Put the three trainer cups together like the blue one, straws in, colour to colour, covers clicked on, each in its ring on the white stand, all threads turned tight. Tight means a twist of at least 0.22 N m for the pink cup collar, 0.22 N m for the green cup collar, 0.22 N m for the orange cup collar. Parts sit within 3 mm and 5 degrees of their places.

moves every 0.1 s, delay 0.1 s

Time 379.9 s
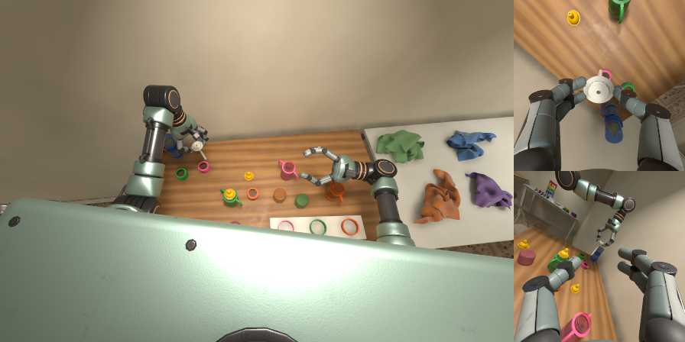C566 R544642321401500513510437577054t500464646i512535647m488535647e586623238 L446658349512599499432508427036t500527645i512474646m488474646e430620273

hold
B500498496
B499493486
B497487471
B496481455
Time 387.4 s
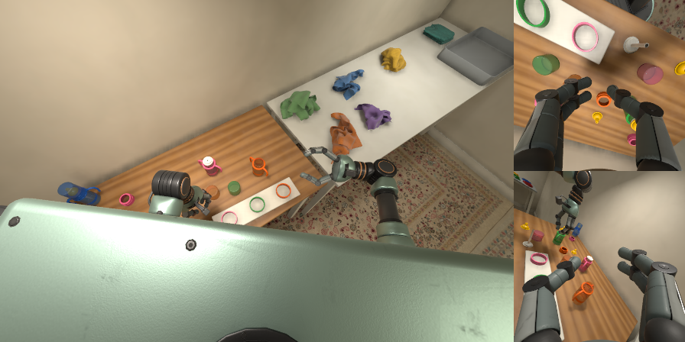C566 R544642321401500512510437577054t500464646i512535647m488535647e586623239 L453673290503600501438503422022t500520646i512481647m488481647e440621214

L501525449499498502500
L501522456
L500516468500499502500
L499510479
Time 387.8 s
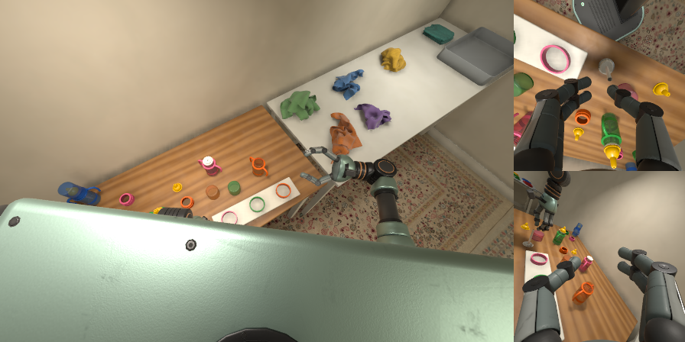C566 R544642322401500512510437577054t500464646i512535647m488535647e586623239 L453683270501600500439501421022t500520646i512480647m488481647e447609194

L499505490
L499503497
hold
hold
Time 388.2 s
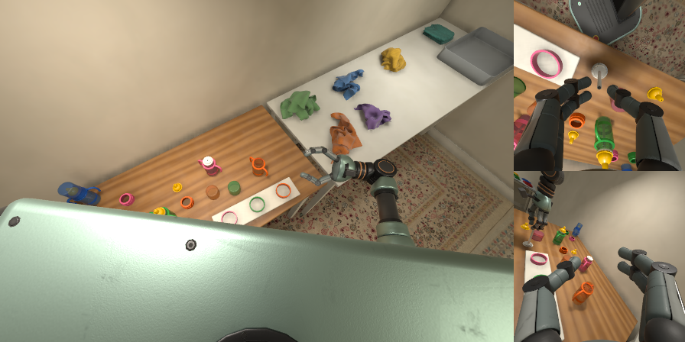C566 R544642321401500513510437577054t500464646i512535647m488535647e586623239 L453685266500600501440500420022t500520646i512480647m488481647e450605190

hold
hold
L500505500
L500511500499500500500
L499522500
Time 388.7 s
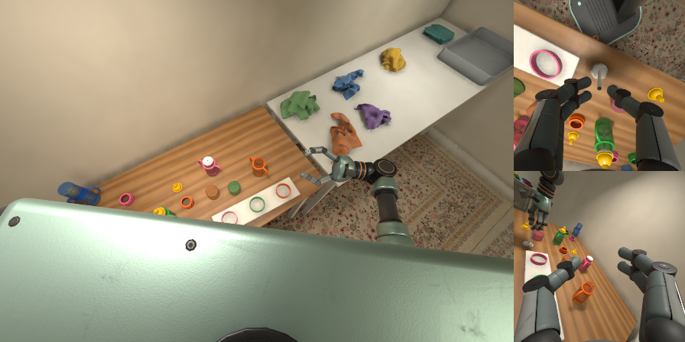C566 R544642321401500513510437577054t500464646i512535647m488535647e586623239 L453687266500600500440500420022t500520646i512480647m488481647e449606191

L499533500
L500540500
L500540500
L499531499
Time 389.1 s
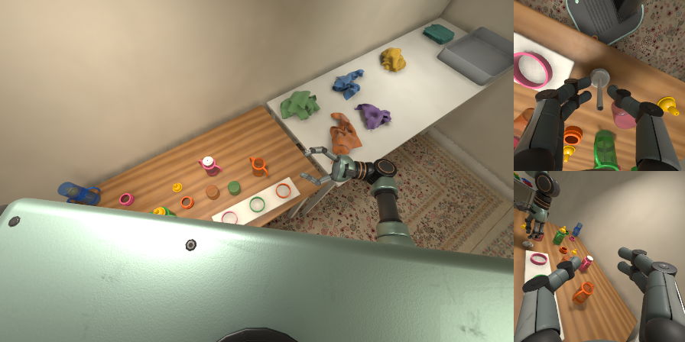C566 R544642321401500513510437577054t500464646i512535647m488535647e586623239 L453702266500600499440499420022t500520646i512480647m488481647e447610195

L499521499
L500510500
L500504499
hold
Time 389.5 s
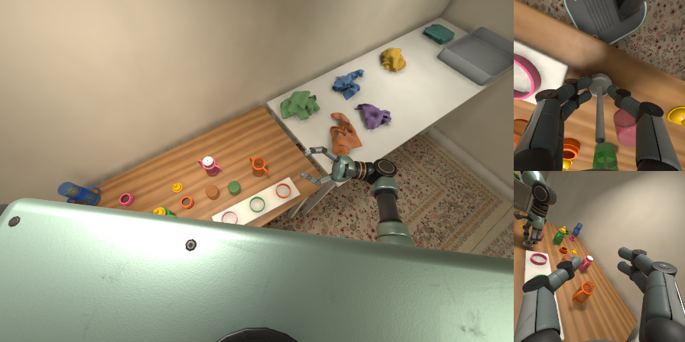C566 R544642321401500513510437577054t500464646i512535647m488535647e586623239 L453707266500600500440500420022t500520646i512480647m488481647e446612197

hold
L499502500
L499503499t500495500i500505500m500505500
L499503499t500494500i500506500m500506500
L499503499501500500500t500494500i500506500m500506500
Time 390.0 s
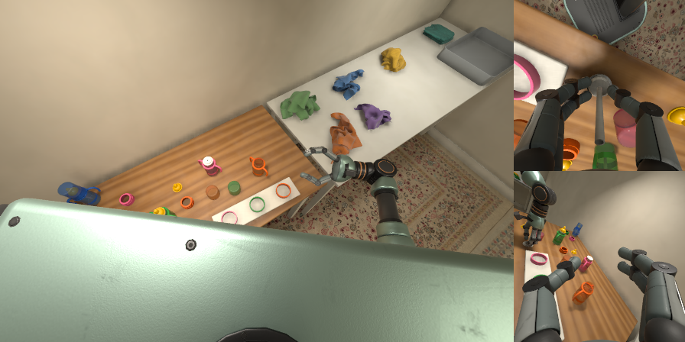C566 R544642321401500513510437577054t500464646i512535647m488535647e586623239 L453707266500600500440500420020t500519646i512481647m488482647e446612197

Lt500494499i500506499m500506499
Lt500494500i500506500m500506500
L500501499t500495500i500506500m500506500
Lt500495500i500505500m500505500
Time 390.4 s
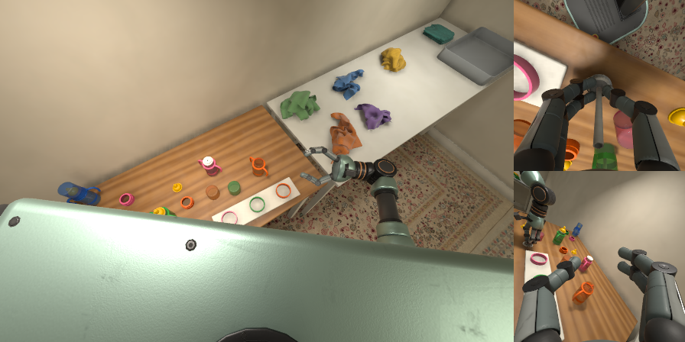C566 R544642321401500513510437577054t500464646i512535647m488535647e586623239 L453708266500600500440500420005t500511645i512489647m488489647e446612197

Lt500499499m500502499
Lt500496498i500502499m500504498
Lt500494497i500503498m500506497
hold
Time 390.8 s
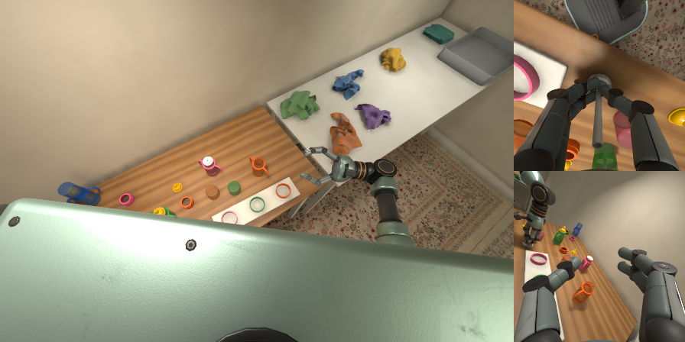C566 R544642321401500513510437577054t500464646i512535647m488535647e586623239 L453708266500600500440500420000t500510646i512493647m488491647e446612197

hold
Lm500506498
hold
L500502500
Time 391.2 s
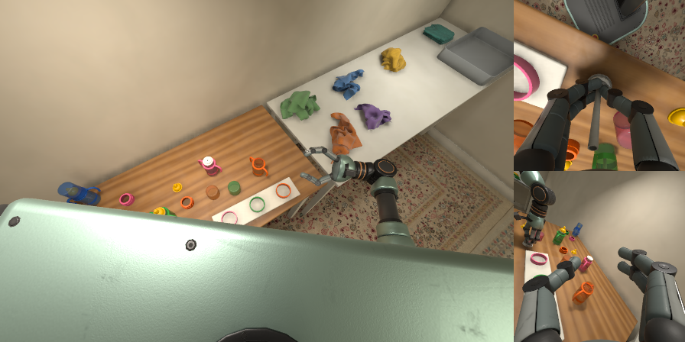C566 R544642321401500513510437577054t500464646i512535647m488535647e586623239 L453708266500600500440500420000t500508645i512495645m488491647e446612197

hold
hold
hold
R494502500 L499497499
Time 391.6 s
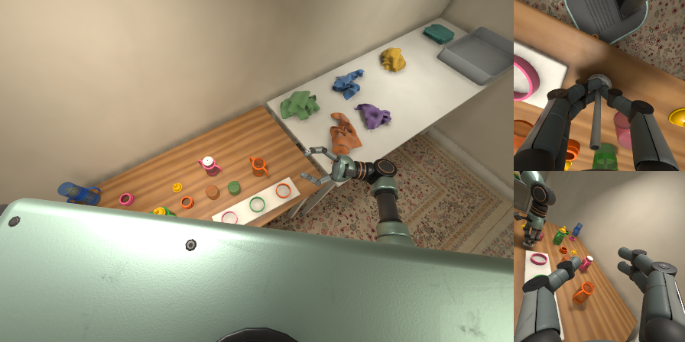C566 R544642321401500513510437577054t500464646i512535647m488535647e586623239 L453708266500600500440500420000t500508645i512495645m488491647e446612197

R488503501 L499491499500500498500
R478505502 L500482500499498494500
R470506502 L503476503498497490500
R465506503501500499500 L512475508496496485500
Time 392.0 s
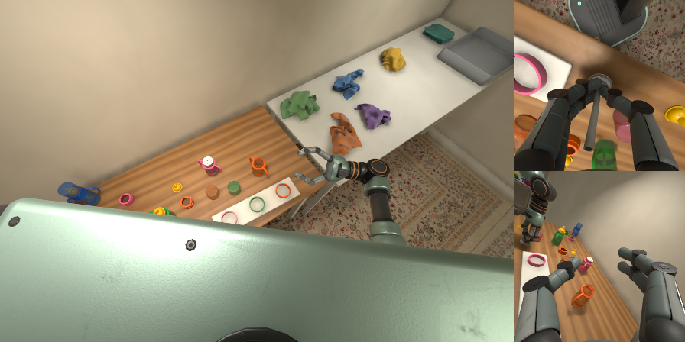C566 R538644322401500512510437577054t500464646i512535647m488535647e582624239 L453702267505600500441503419000t500508645i512495645m488491647e443611196

R466505503 L522478514495495479500
R474504503 L535484522494495475500
R483503502500499500500 L544490528493495473500
R493502501 L548491533494496472500
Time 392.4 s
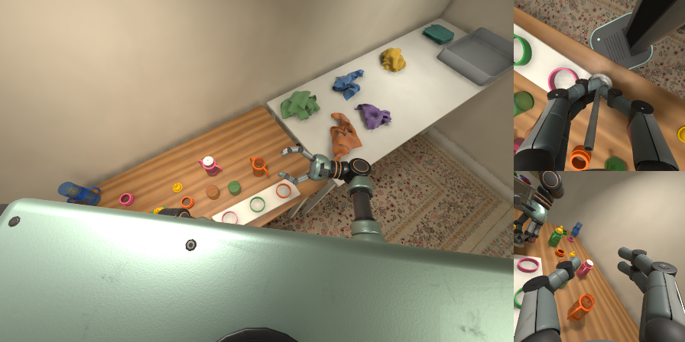C566 R526645324401500512509436577054t500464646i512535647m488535647e574626240 L466694274536593494449514415000t500508645i512495645m488491647e435613201

L547488536494497473500
R501501499 L544482537495497473500
L541476538496497473500
L536470539496498474500
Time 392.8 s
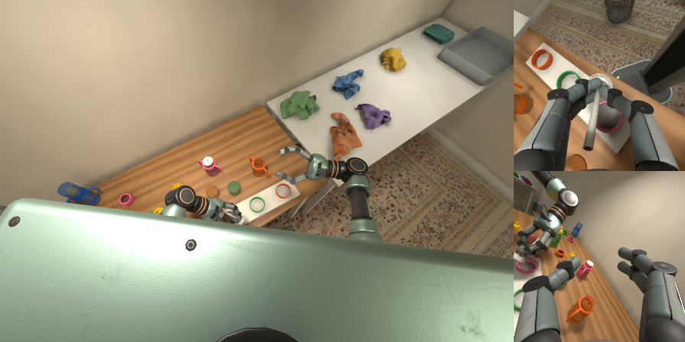C566 R524645324401500512509436577054t500464646i512535647m488535647e571626241 L488685291573568489463525411000t500508645i512495645m488491647e436623221

L532466539497499474500t500496499m500507497
L528461540498499474500
L524459538498499475500
L519457537498500477500
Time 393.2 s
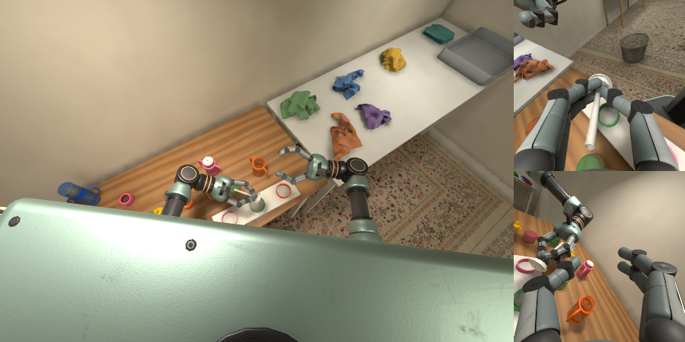C566 R524645323401500512509436577054t500464646i512535647m488535647e571626240 L501668308592536488475533409000t500508645i512495645m488491647e438627238

L516456535499500477500
L512459531500500479500
L508464526500499482500
L505473519500499487500
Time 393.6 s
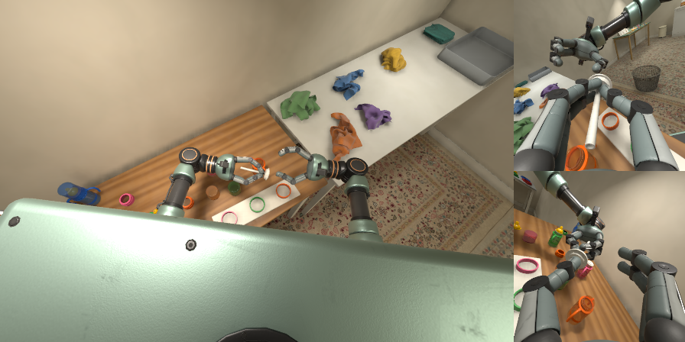C566 R524645323401500512509436577054t500464646i512535647m488535647e571626240 L506649321599507488486538409000t500508645i512495645m488491647e440627252

L503483512500500492500
L501492505
hold
hold
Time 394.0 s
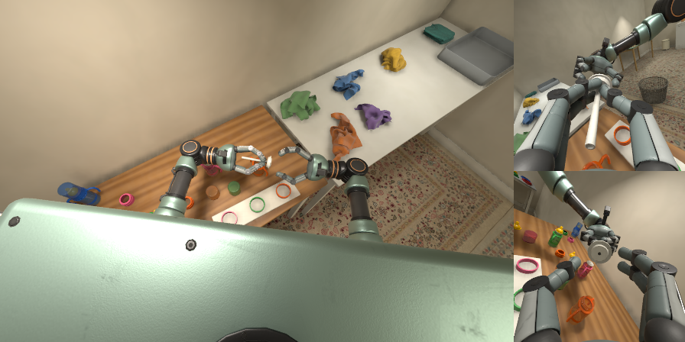C566 R524645323401500512509436577054t500464646i512535647m488535647e571626240 L507644325599500488489539409000t500508645i512495645m488491647e441626255

L500501498
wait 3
R499501499
hold
L500500498
hold
hold
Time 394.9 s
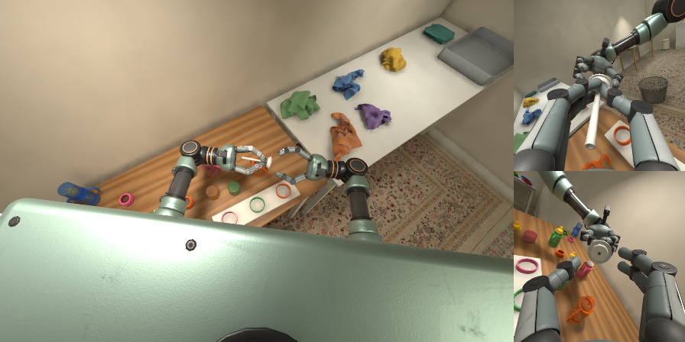C566 R524645323401500512509436577054t500464646i512535647m488535647e571626240 L507644325599500488489539409000t500508645i512495645m488491647e441626255

R497501499500502500500
R493501499500504500500
R487501499500505500500
R482500500501505500500t500504500i500495500m500496500 L500501499
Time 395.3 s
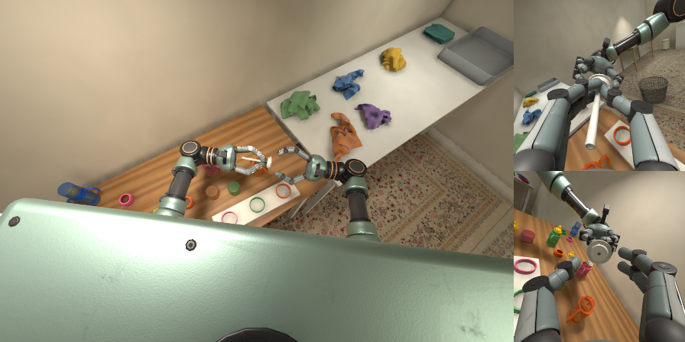C566 R523646323401500514511436576054t500464646i512535647m488535647e570626238 L507644325599500488489539409000t500508645i512495645m488491647e441626255

R483500501501504500500t500508500i500493500m500493500
R488501501t500505499i500496499m500497499
R493501500t500503500i500497500m500497500
Rt500505500i500495500m500495500
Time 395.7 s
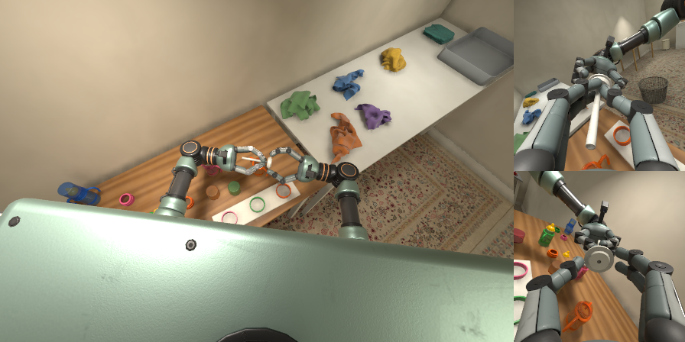C566 R517645324402500520515436575043t500470646i512530647m488530646e565627236 L507644325599500488489539409000t500508645i512495645m488491647e441626255

Rm500496500
Rt500501500i500495500m500495500
Rt500504499i500497499m500498500
Rt500509497i500494498m500495499
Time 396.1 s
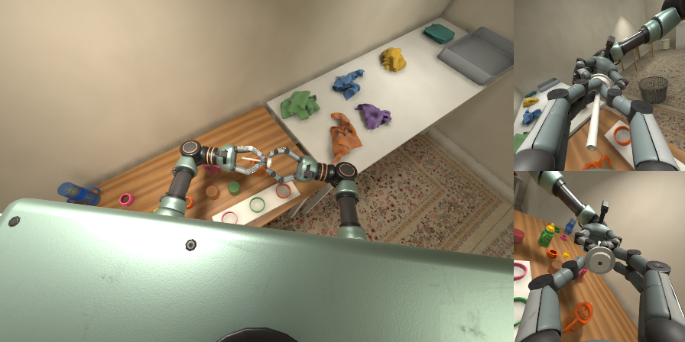C566 R516646324402500520515436575039t500471646i512527647m488527647e564627236 L507644325599500488489539409000t500508645i512495645m488491647e441626255

Rt500515496i500491497m500492498 Lt500497499m500506498
R500501499499500500500t500514496i500490498m500491498 Lt500499499m500502499
Rt500514496i500489497m500490497 L500500499501500499500t500501500i500499500m500499500
Lt500502500i500497500m500498500
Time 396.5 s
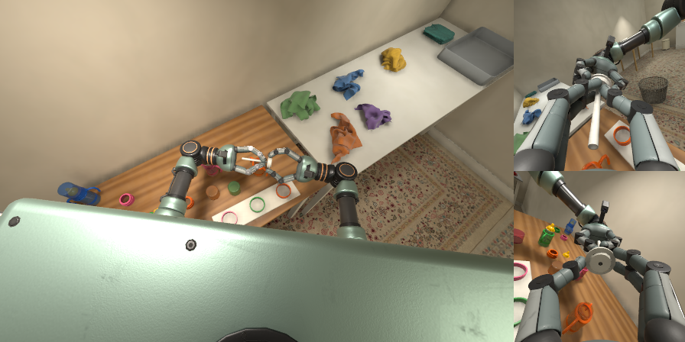C566 R516646324402500519515436576037t500473645i512527646m488527647e564627236 L507644325599500488489539409000t500508646i512495645m488491647e441626255

R501501499501500500500 L499501499500500500500t500503500i500496500m500497500
R505501498 L497501500t500504500i500495500m500496500
R510500498 L494501500t500512500i500487501m500489499
R517500496 L489500501t500514500i500485501m500488499
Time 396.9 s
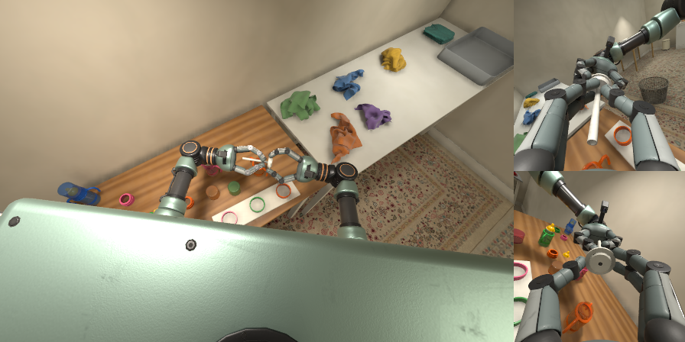C566 R517646324402500520515436575036t500473645i512527646m488527646e566627236 L506644325599500488489540409006t500512646i512491645m488487647e440626255

R524501494 L483501501
R528503493500499498500 L477505502500500503500i500493501m500495500
R529505493501498496500 L472510502500499506500t500500499i500498501m500501500
R522509496502496490500 L467517501500498511500t500499500m500501500
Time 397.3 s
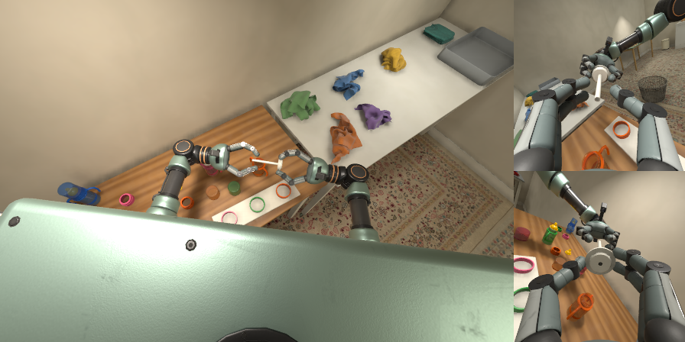C566 R527646322402502519513436575036t500473645i512527646m488527646e575626234 L498645326599503488488539409031t500525646i512478646m488476646e433625256

R515515498503493484500 L461524500500498516500
R508521502503490476500 L455529499501497521500t500499500
R505525507503489470500 L451532498501497524500
R508524511503490466500 L449531498502497525500
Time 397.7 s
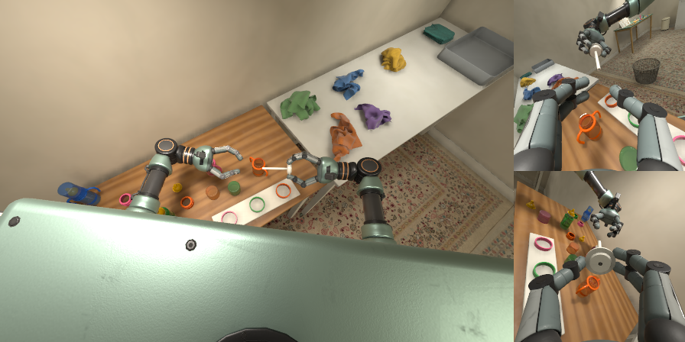C566 R534654322404528508486433573036t500473645i512527646m488527646e577625241 L481656326596528492482536408029t500523645i512478647m488478646e419622253

R515522514502492464500 L447529499502497526500
R525517517501494463500 L445525499503497526500
R533511518501497463500 L444522499504498526500
R539503519500500464500 L447521500505499525500
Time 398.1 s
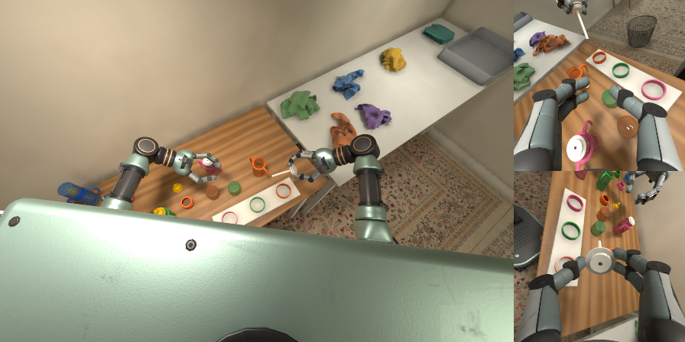C566 R540662327426568500450446568036t500473645i512527646m488527646e573624248 L460667326581558496474531408028t500523645i512478647m488478646e409618250

R543496519499502464500 L448524501505499525500
R541490517499504468500 L451529502506499525500
R537488514499505473500 L454534501506500525500
R528489509499504480500 L456538500507501525500
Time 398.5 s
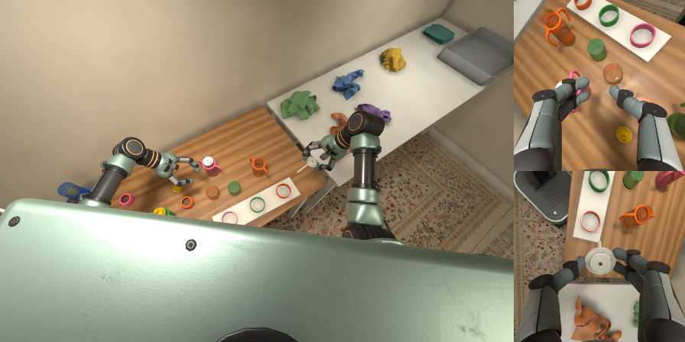C566 R560661336472596501432480570036t500473645i512527646m488527646e567622259 L435680327551586504464525410028t500523645i512478647m488478646e400613247

R518492505500503487500 L458538499507502524500
R510496501 L460535497506503523500
L465529496505503521500
L475521497503503516500
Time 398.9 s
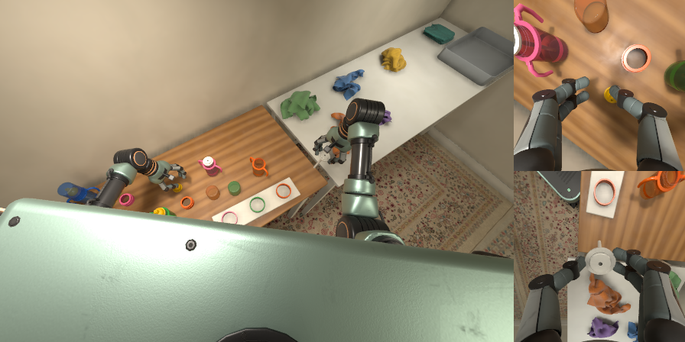C566 R567658338488599501432491573036t500473645i512527646m488527646e565621261 L418694327524596510454520413028t500523645i512478647m488478646e402614245

L484513498502502511500
L493506499
L498503498
hold
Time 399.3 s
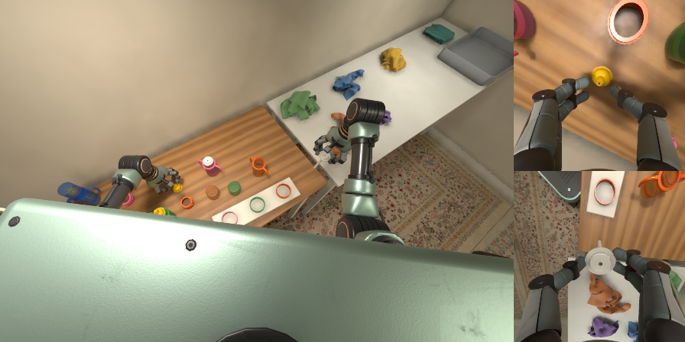C566 R567658338488599501432491573036t500473645i512527646m488527646e565621261 L410700326508599512449515415028t500523645i512478647m488478646e404616244

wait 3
R501501499 L501500500
hold
hold
L501500499
hold
hold
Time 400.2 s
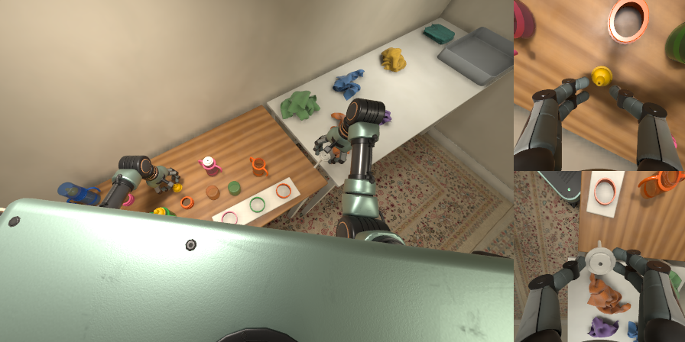C566 R567658338488599501432491573036t500473645i512527646m488527646e565621261 L410700327508599512449515415028t500523645i512478647m488478646e405616244

L501504499
L501508499500500501500
R501501499 L501513500
L501517500t500496500i500505500m500504500
L501517499m500505500
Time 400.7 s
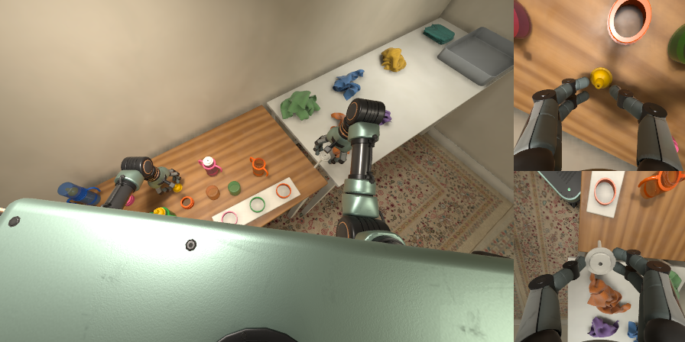C566 R567658338488599501432491573036t500473645i512527646m488527646e566621261 L410703327508599512449514415028t500523645i512478647m488478646e407617245

L501514499t500496500i500506500
Lt500496500i500506500m500505500
Lt500496500i500506500m500505500
L500501499t500496500i500506500m500505500
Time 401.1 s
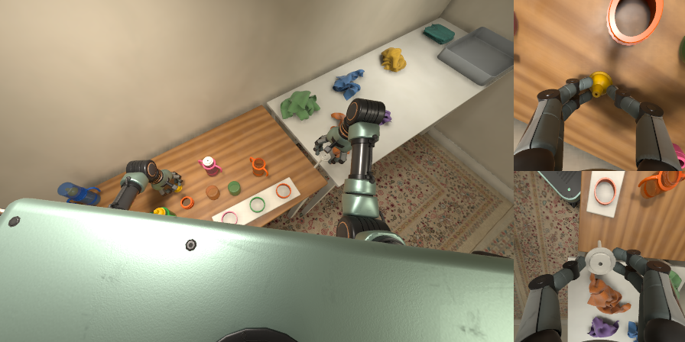C566 R567658338488599501432491573036t500473645i512527646m488527646e566621261 L410708327508599512449514415018t500519645i512484647m488482646e409618247

Lt500496500i500506500m500505500
Lt500496500i500506500m500505500
Lt500496500i500506499m500505500
Lt500495500i500507499m500501500
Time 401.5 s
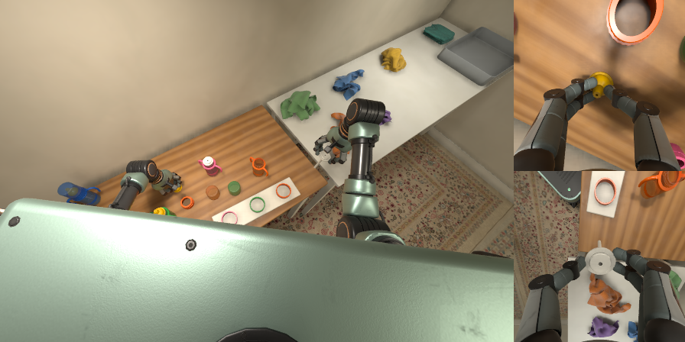C566 R567658338488599501432491573036t500473645i512527646m488527646e565621261 L410708327508599512449515415008t500514646i512490648m488488647e409618247

L500501499t500498499i500503498m500502499
L500500499t500495498i500505498m500504498
L500497500t500493496i500506497m500506497
L502491501t500493497i500504499
L507480504501502500500t500493497m500506498
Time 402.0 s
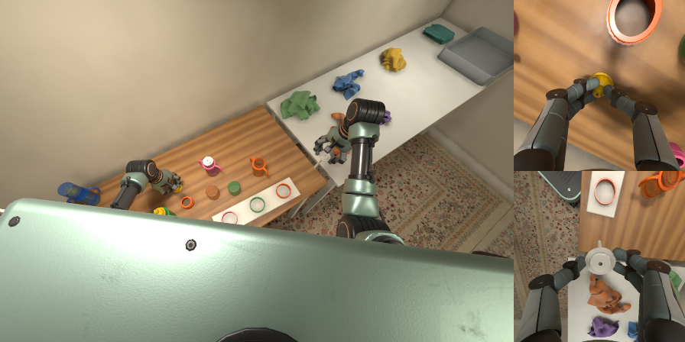C566 R567658338488599501432491573036t500473645i512527646m488527646e566621261 L410707327508599512449514415005t500513645i512493646m488489647e409618246

L512470507500503499500m500507498
L518459511500505499500
L524453513500506499500
L531453516500507500500
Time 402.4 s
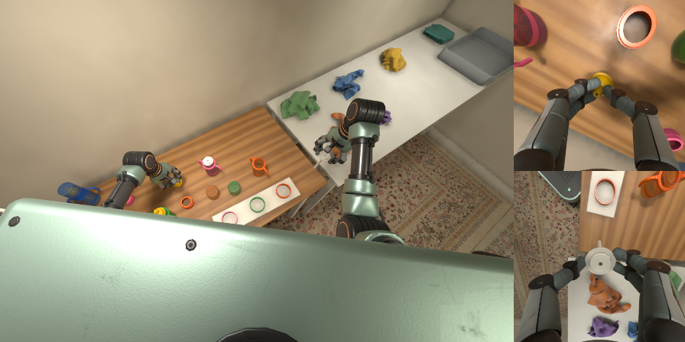C566 R567658338488599501432491573036t500473645i512527646m488527646e566621261 L415695330509599512445515418004t500513645i512494646m488489647e407617246

L536459518500507500500
L543468522500506500500
L547477524500505501500t500496499i500501500m500505498
L547483524500505501500
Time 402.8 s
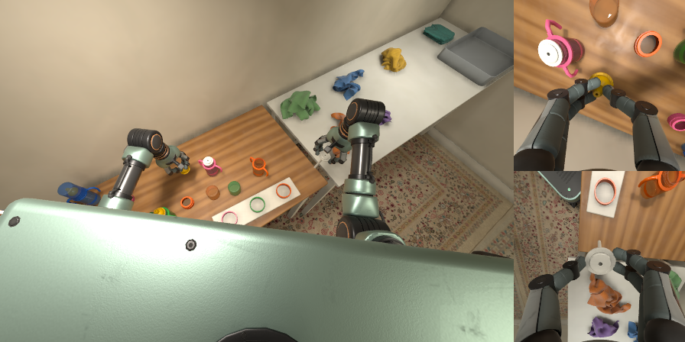C566 R567658338488599501432491573036t500473645i512527646m488527646e566621261 L433676340510599512437515424004t500513645i512494646m488489647e419622255

L541488519500504500500
L532492514501503500500t500495498
L519495508500502500500
L509498503500501500500
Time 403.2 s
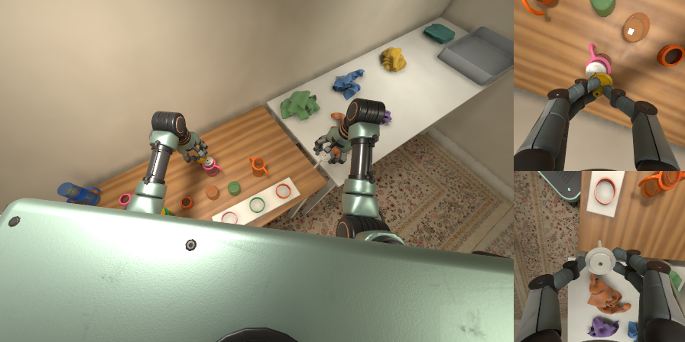C566 R567658338488599501432491573036t500473645i512527646m488527646e565621260 L448672347510599511433515428004t500513646i512493647m488489647e433624262

hold
L500501499
hold
hold
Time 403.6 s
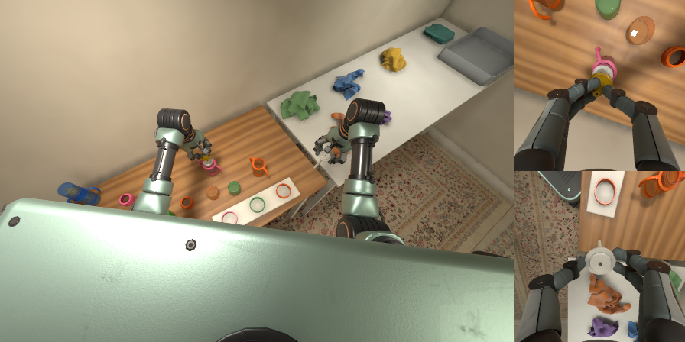C566 R567658338488599501432491573036t500473645i512527646m488527646e565621261 L449671348510599511432515428004t500513645i512493647m488489647e434624263

hold
L500507499499500499500t500493497i500502499m500507497
L501515498498500497500m500508497
L501519498497501496500t500492497i500503499m500509497
L500519499498501497500
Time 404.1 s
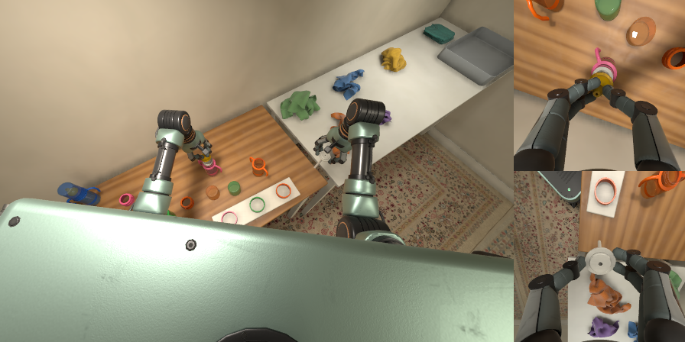C566 R567658338488599501432491573036t500473645i512527646m488527646e565621261 L450675348513599509433515428004t500513645i512494647m488489647e433624264

L500515499
L501509499m500509496
hold
L500501499
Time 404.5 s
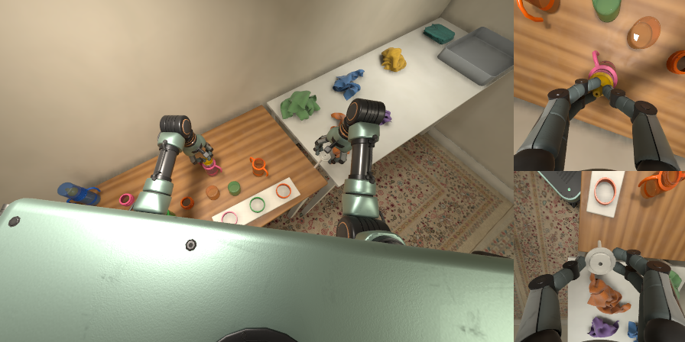C566 R567658338488599501432491573036t500473645i512527646m488527646e565621261 L450680348515599508432516428004t500512645i512494647m488489647e434624264

hold
hold
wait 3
L499501499
hold
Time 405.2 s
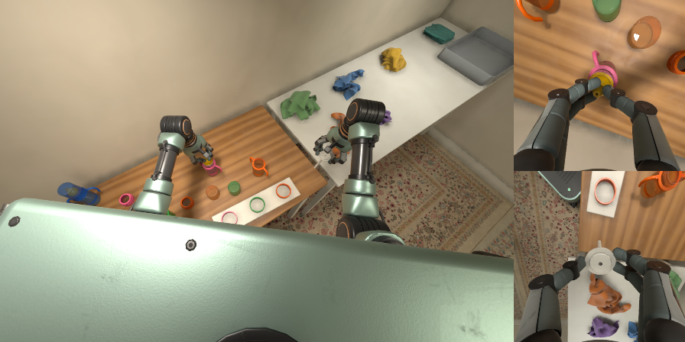C566 R567658338488599501432491573036t500473645i512527646m488527646e565621261 L450680348515599508432516428003t500512645i512494647m488489647e433624264

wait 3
L501500500
L501502500
L501504500i500501499
L500506500
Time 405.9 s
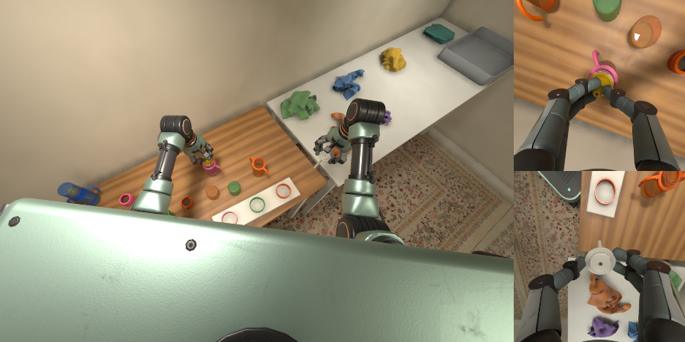C566 R567658338488599501432491573036t500473645i512527646m488527646e565621261 L450681348515599508432516428004t500512645i512494647m488489647e434624264

L500507499
L500509498499500500500t500493497i500505498m500507498
L500511498t500495498i500504499m500506499
L499513499m500506498
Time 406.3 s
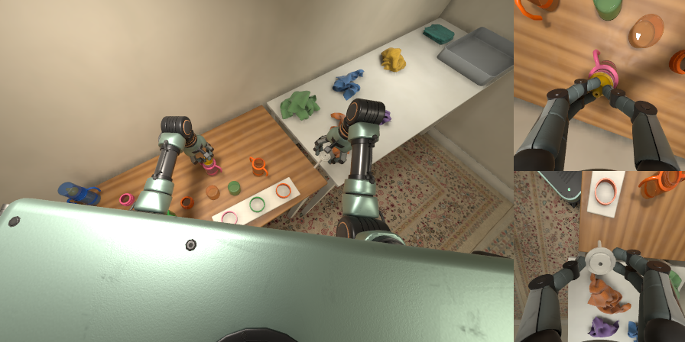C566 R567658339487599501432490573036t500473645i512527646m488527646e565621262 L450681349515599508432516428004t500512645i512494646m488489647e434624265

L499516498
L499518498
L499520498
L499502501500500500500
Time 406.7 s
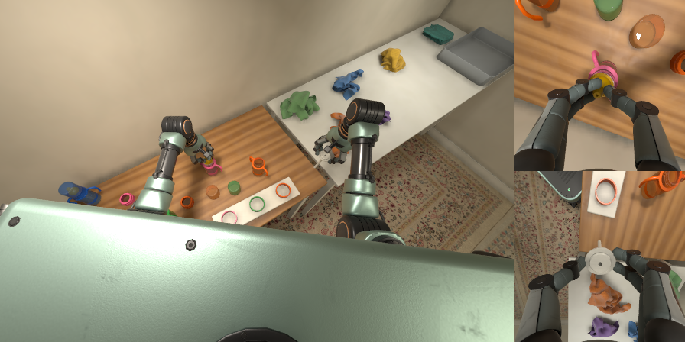C565 R567658339487599501432490573036t500473645i512527646m488527646e565621263 L449682350515599508432516428005t500514646i512496645m488488647e433624267

hold
hold
hold
R500500497
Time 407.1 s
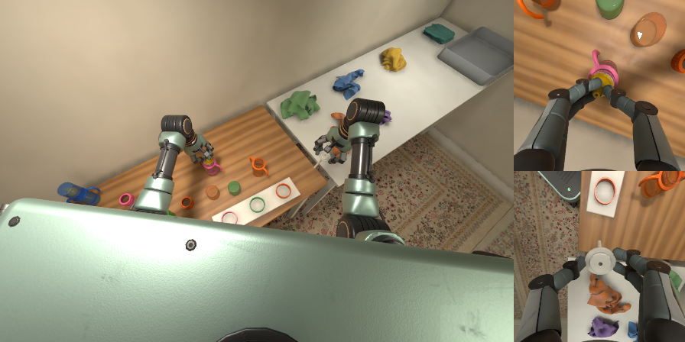C566 R567658339488599501432491573036t500473645i512527646m488527646e565621261 L450681349515599508433516428004t500513645i512496646m488488647e434623265

hold
hold
L500501500
hold
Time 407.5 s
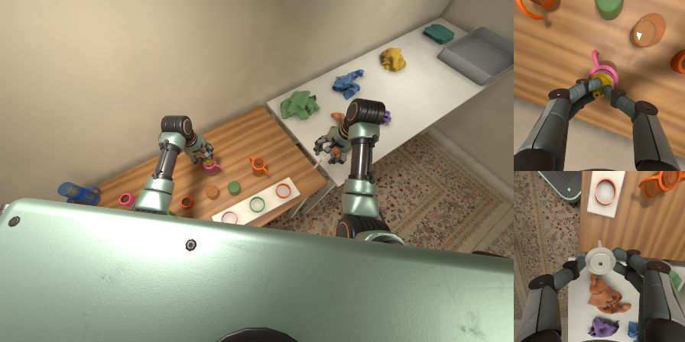C566 R567658338488599501432491573036t500473645i512527646m488527646e565621261 L450681349515599508433516428004t500513645i512496646m488488647e434624265

hold
hold
hold
L500500499
hold
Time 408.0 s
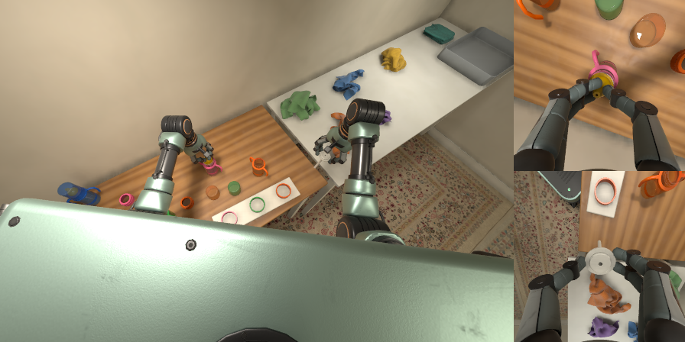C566 R567658338488599501432491573036t500473645i512527646m488527646e565621261 L450681349515599508433516428004t500513645i512496646m488488647e434624265

hold
Lt500493497i500503498m500507497
L500501499t500495498i500502499m500505498
L500503499500501500500t500499500i500501500m500501500
